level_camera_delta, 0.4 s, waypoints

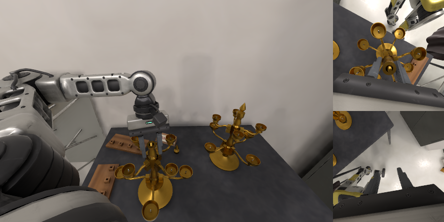R 418 189 -71, 7 98 18, 93 0 -37, 47. L -45 319 265, 7 97 -24, -96 0 -27, 38. Base. Head 42 33. Camera 558, 0 54 84, 100 0 0

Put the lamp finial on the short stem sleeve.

R500500500 L495451523500482500500
